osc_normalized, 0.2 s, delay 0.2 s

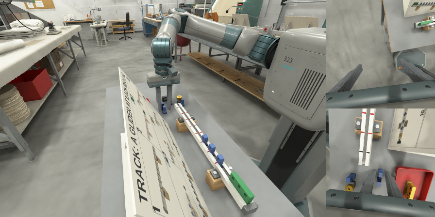R 556 -194 33, 0 0 -100, 100 5 0, 32. L 348 492 240, 0 0 -100, 0 -100 0, 128. Base. Camera 686 381 416, -18 -82 -55, -97 23 -3

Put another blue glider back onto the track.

[0.000, 0.000, 0.000, 0.000, 0.000, 0.000, 0.99, 0.000, 0.000, 0.000, 0.000, 0.000, 0.000, -1.00, 0.000, 0.000, 0.000]
